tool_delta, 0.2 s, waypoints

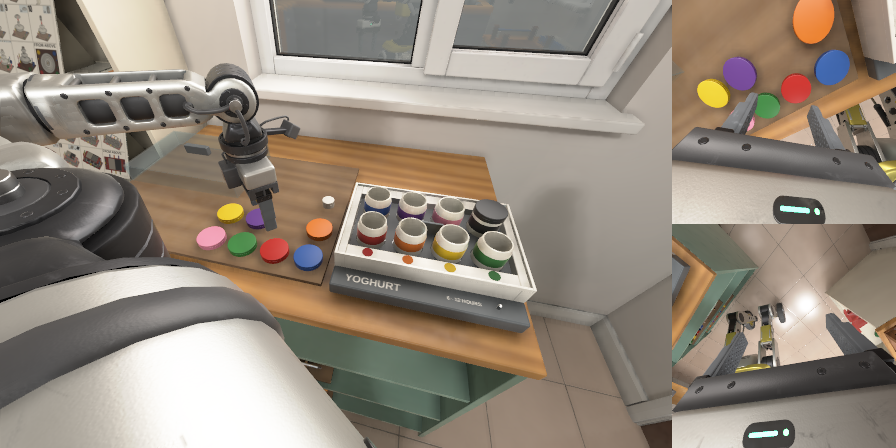R 395 161 -100, 0 100 0, 70 0 -72, 110. L -138 337 368, 0 100 0, 51 0 -86, 70. Base. Head 46 45. Camera 445, 0 71 70, 100 0 0

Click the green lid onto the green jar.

R500500500 L459478517500500500500 B500500500
